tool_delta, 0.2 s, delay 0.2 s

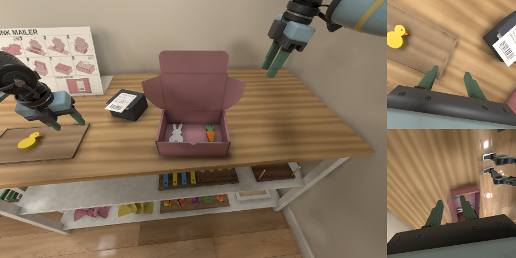R 220 215 440, -18 98 0, -1 0 -100, 40. L -405 363 361, -8 97 24, 95 0 31, 62. Base. Head 0 47. Camera 468, 0 73 68, 100 0 0

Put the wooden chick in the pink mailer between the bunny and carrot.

R500500500 L521400515502500494508 B500500500 E500500
